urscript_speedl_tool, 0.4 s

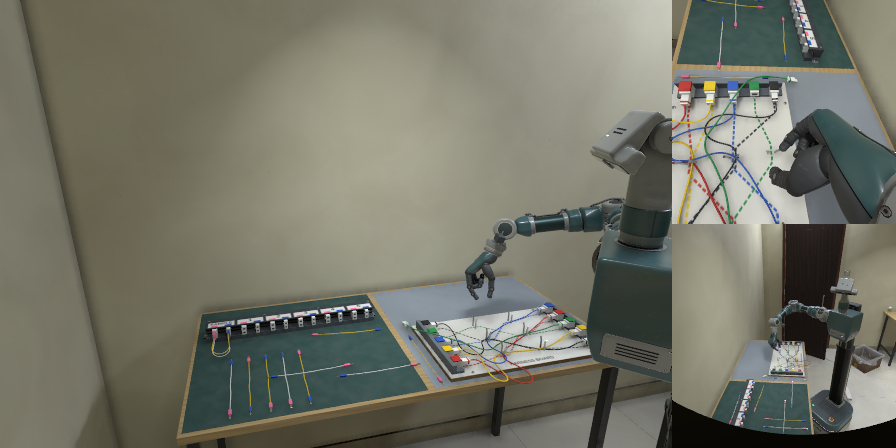R 456 619 1213, 15 91 -38, -92 27 28, 13, tips 15 27 124, 15 67 125, 7 43 74, -10 40 67, -21 39 60. Base. Camera 745, -1 29 96, 100 2 0

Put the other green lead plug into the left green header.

speedl(in_tool([0.051, 0.158, -0.026, -0.15, 0.53, 1.09]), a=5)
rq_move(220)
set_thumb([0.000, 0.000, 0.000])
set_index([0.000, 0.000, 0.000])
set_middle([0.000, 0.000, 0.000])
set_ring([0.000, 0.000, 0.000])
set_little([0.000, 0.000, 0.000])
set_base([0.000, 0.000, 0.000])
